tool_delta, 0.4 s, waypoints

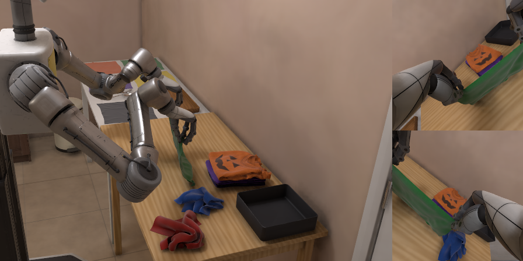R -20 752 1454, 3 100 1, 93 -3 37, 0, tips 17 41 135, 25 53 135, 6 53 136, -11 51 132. L -73 737 1680, 3 100 0, -99 3 -10, 0, tips 18 -46 132, 25 -59 135, 7 -57 134, -11 -55 131. Base. Camera 1747, 2 44 90, 100 -4 0

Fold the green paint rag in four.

R504471521504500500500t503524491i496487495m500494496r500500500 L504530521495500500500t501488495i498509497m500503499 B500500500
